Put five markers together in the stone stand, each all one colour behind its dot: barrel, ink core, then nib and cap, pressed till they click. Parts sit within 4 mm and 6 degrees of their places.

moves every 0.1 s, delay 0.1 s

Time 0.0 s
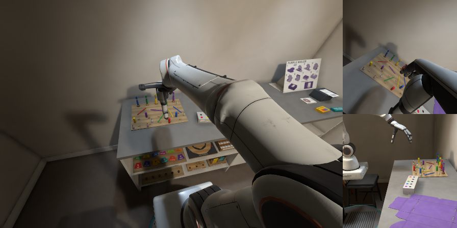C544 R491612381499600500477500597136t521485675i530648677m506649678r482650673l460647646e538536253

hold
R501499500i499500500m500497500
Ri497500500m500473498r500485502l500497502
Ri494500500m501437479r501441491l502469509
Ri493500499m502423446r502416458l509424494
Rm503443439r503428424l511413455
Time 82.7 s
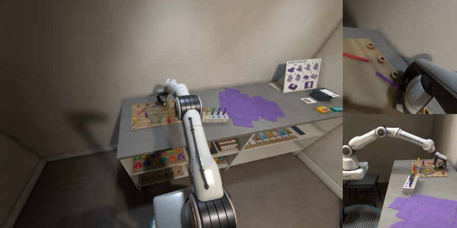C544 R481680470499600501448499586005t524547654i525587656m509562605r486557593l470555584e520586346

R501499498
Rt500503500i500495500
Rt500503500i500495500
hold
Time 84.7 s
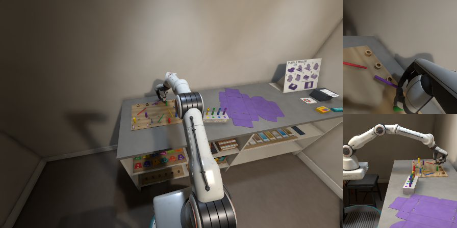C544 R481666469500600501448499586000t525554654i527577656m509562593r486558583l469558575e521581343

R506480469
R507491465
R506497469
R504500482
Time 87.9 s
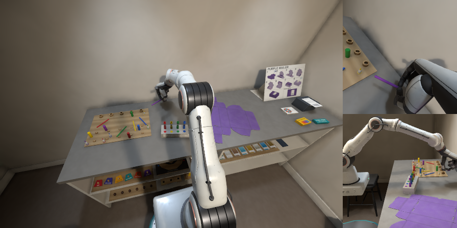C544 R484657455500600500448499586000t525554654i527577656m509563592r486560582l469559574e523563331

R516489481500503500500
R525483471500506500500
R531479464500508500500
R533478461500511499500
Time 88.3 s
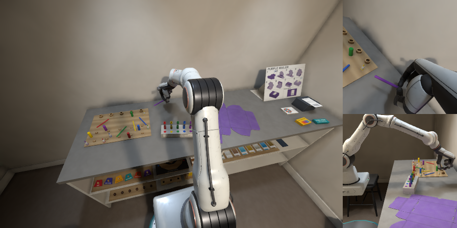C544 R491652446499600501454499589000t525554654i527577656m509563592r486560582l469559574e525556323

R533478460500512497500
R532478460500513495500
R531478461501513492500
R526481465501512489500
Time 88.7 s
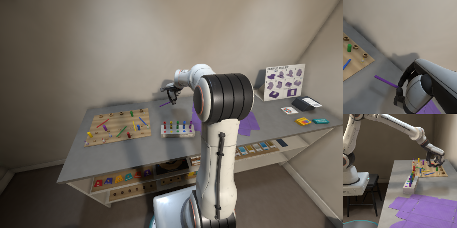C544 R506642429503600503471498596000t525554654i527577656m509563592r486560582l469559574e529543304

R521485471501510487500
R517487476501509485500
R515488479501508483500
R513489481501507482500
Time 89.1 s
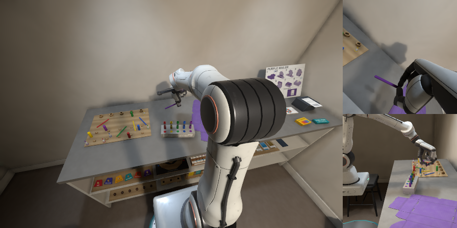C544 R515636417521598505486498599000t525554654i527577656m509563592r486560582l469559574e530537288

R512490482501507481500
R512490483502507480500
R511492485501506479500
R509493486500505479500
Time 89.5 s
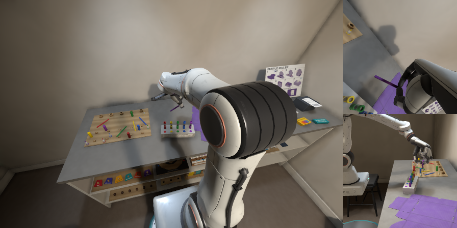C544 R522632409547588504496498600000t525554654i527577656m509563592r486560582l469559574e529536283

R508493487500505480500
R508494487500505480500
R508495488500505480500
R508495489499504480500
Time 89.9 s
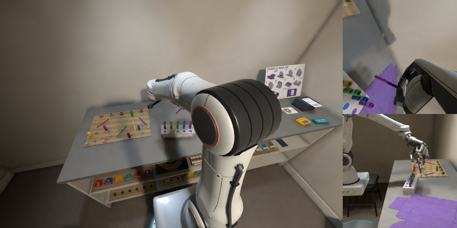C544 R527629403570572500502497600000t525554654i527577656m509563592r486560582l469559574e526537284

R508496489499504479500
R509496488499504479500
R509496488498504480500
R509496488498504480500
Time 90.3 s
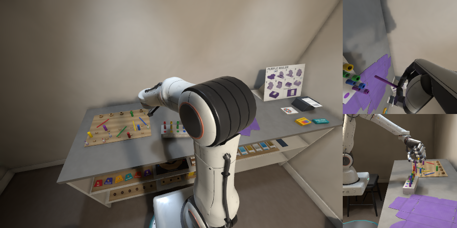C544 R532626398587549495507497600000t525554654i527577656m509563592r486560582l469559574e521539289

R509497488498504480500
R510500488499503483500
R509505489499502488500
R508507491
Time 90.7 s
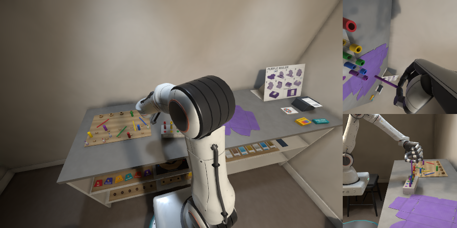C544 R536624393596526490511497599000t525554654i527577656m509563592r486560582l469559574e516541295

R505505495499501497500
hold
hold
hold
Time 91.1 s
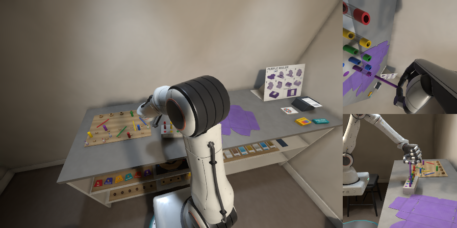C544 R537626391597522489512497599000t525554654i527577656m509563592r486560582l469559574e515542297

hold
hold
hold
R500500499
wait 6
R502503498501500500500
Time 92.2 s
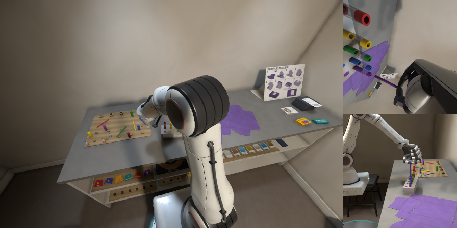C544 R537626391597522489512497599000t525554654i527577656m509563592r486560582l469559574e515542297

R502507496
R501506496
R501503498
R501503499
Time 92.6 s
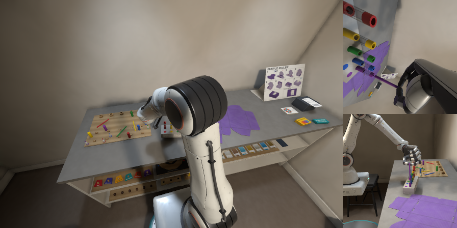C544 R537628390597522489512496599000t525554654i527577656m509563592r486560582l469559574e514543298

R501504499
R501507499
R501510500
R501513500
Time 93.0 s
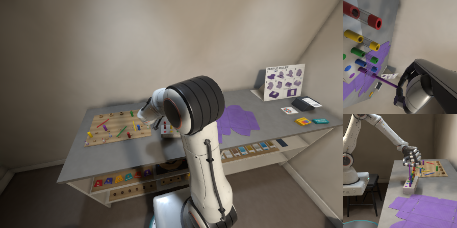C544 R537631390597522489512496599000t525554654i527577656m509563592r486560582l469559574e514543299

R501514499
R501508499
hold
hold
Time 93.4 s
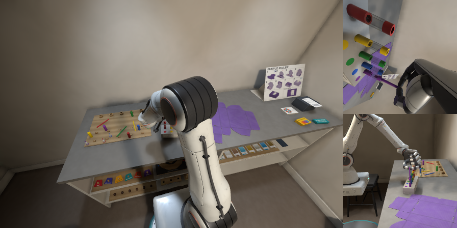C544 R538636390597521489512496599000t525554654i527577656m509563592r486560582l469559574e512545302

hold
R501510499
R501521499
R501528499
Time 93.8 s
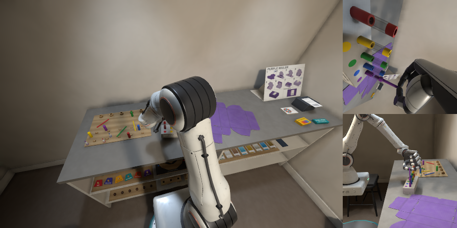C544 R538639390597522489512497599000t525554654i527577656m509563592r486560582l469559574e511545303

R500528499t502503499i500497498
R500522499
R501515499
R501507499
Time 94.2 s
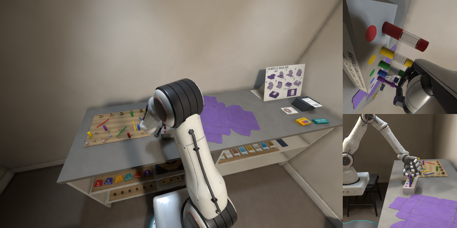C544 R537649390597521489512496599000t525554654i526576656m509563592r486560582l469559574e507550309

R501502499
hold
hold
R501499499500499500500t500502499i500498499
R501499499500498500500t499500500i500499500
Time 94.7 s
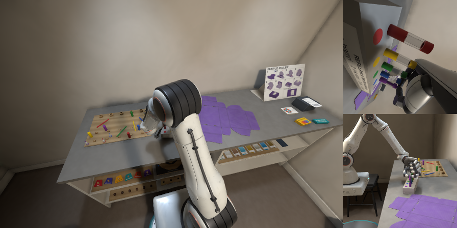C544 R537651390597522489512496599000t525554654i526576656m509563592r486560582l469559574e506551310

Rt500499500i500501500
Rt500498500i500502500
Rt501497500i500503500
Rt500495500i499506500m500500503r500499502l500499502
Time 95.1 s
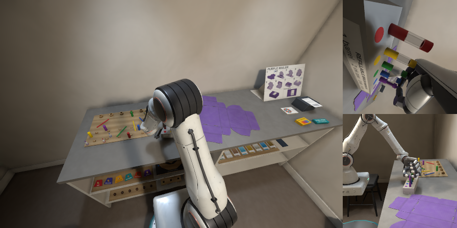C544 R537650390597522491510496599000t525553654i526577656m509563592r486560582l469559574e507550310

Rt500494500i499508500r500498506l500500504
Rt499496500m500497507r500499505l500500505
Rm500498506r500499503l500500505
Rm499500508r500500503l501497505
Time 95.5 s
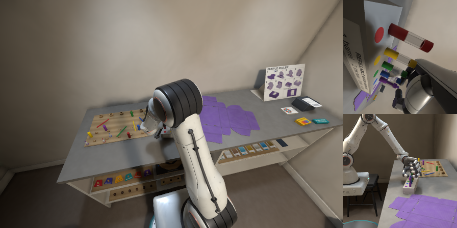C544 R537651390597522491510497599005t525547654i525585656m509563595r486558586l469558577e507551310

Rm500500503l501497505
R498493500501499501500m500500503r500500503l501498504
R494484500501498502500m500500503r500500503
R480485502500497504500r500500503
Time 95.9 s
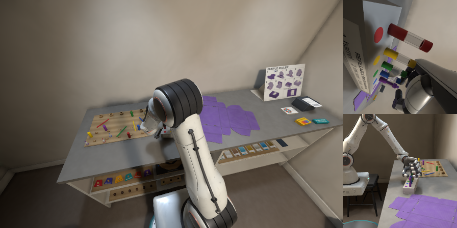C544 R537650390597522492510496599006t525546654i525587656m509561602r486558590l469555583e507550309

R463494506498496507500m500501503r500500503
R452501509496497508500r500499502
R449503509494498509500
R449503509493498511500
